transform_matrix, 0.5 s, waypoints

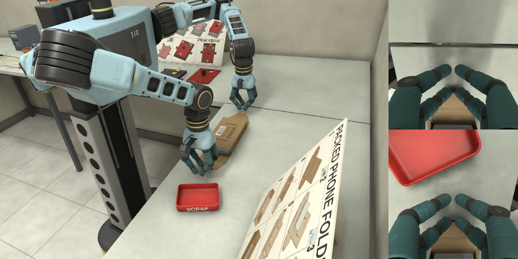R 415 -85 33, 1 -4 -100, -99 -13 0, 4, tips 19 -10 131, 19 10 131, -19 10 131, -19 -10 131. L 365 294 32, -1 4 -100, 99 13 0, 3, tips 18 10 131, 19 -10 131, -19 -10 131, -19 11 132. Base. Camera 787 -584 572, -51 66 -55, 83 55 -10
right matrix: 0.129 -0.992 0.010 0.415 -0.991 -0.130 -0.044 -0.085 0.045 -0.005 -0.999 0.033; gripper: 0.004; thumb: 0.019 -0.010 0.131; index: 0.019 0.010 0.131; middle: -0.019 0.010 0.131; ring: -0.019 -0.010 0.131
left matrix: -0.132 0.991 -0.010 0.365 0.990 0.132 0.042 0.294 0.043 -0.004 -0.999 0.032; gripper: 0.003; thumb: 0.018 0.010 0.131; index: 0.019 -0.010 0.131; middle: -0.019 -0.010 0.131; ring: -0.019 0.011 0.132
base: 0.000 0.000 0.000

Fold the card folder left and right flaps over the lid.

right matrix: 0.130 -0.991 0.010 0.413 -0.990 -0.130 -0.049 -0.073 0.050 -0.003 -0.999 0.015; index: 0.019 0.010 0.132; ring: -0.019 -0.010 0.132
left matrix: -0.131 0.991 -0.011 0.366 0.990 0.132 0.049 0.282 0.050 -0.004 -0.999 0.015; thumb: 0.018 0.009 0.131; ring: -0.019 0.010 0.131
